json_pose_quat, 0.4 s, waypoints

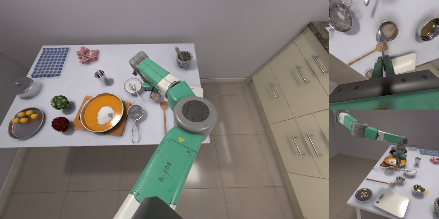R 498 287 178, 12 -20 -97, 92 39 3, 8. Camera 245 33 768, 29 22 -93, 60 -80 0
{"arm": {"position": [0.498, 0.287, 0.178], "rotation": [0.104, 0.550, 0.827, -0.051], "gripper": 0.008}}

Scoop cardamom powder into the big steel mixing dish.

{"arm": {"position": [0.533, 0.264, 0.145], "rotation": [0.089, 0.569, 0.817, -0.041], "gripper": 0.005}}
